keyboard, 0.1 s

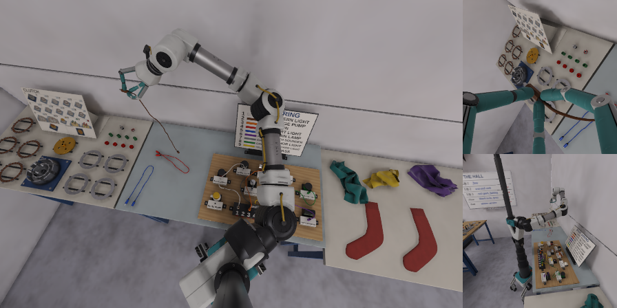R -404 540 563, -76 64 14, 63 77 -11, 9, tips 0 -16 200, 7 3 199, -8 3 199. Base. Camera 1101, 0 89 46, 100 0 0

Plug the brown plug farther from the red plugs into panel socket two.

> a2 f3 s20 q2 l1 x9
